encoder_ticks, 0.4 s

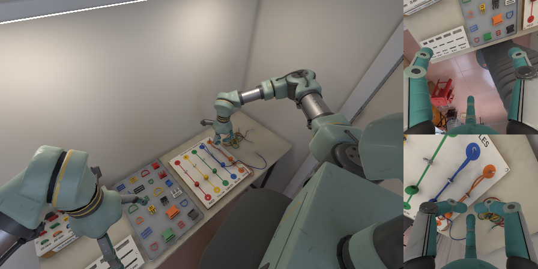R joints 90 62 -111 100 -117 81 -76, 466 -387 842, 1 0 -100, 3 -100 0, 16, tips 0 -16 133, 13 8 133, -14 8 133. L joints 111 42 -93 120 -108 111 -48, 404 171 1071, 0 0 -100, 0 -100 0, 142, tips 0 82 147, 71 -41 147, -71 -41 147. Torso joints 366. Base. Camera 159 149 1537, 43 -54 -73, -78 -62 -1
3077,2749,781,3184,712,2975,1181,16,0,-16,133,13,8,133,-14,8,133,3309,2523,986,3413,823,3316,1499,142,0,82,147,71,-41,147,-71,-41,147,366,0,0,2048

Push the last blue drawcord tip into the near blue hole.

3078,2936,769,3343,646,2991,1264,16,0,-16,133,13,8,132,-14,8,133,3309,2522,985,3412,822,3316,1498,142,0,82,147,71,-41,147,-71,-41,147,366,0,0,2048
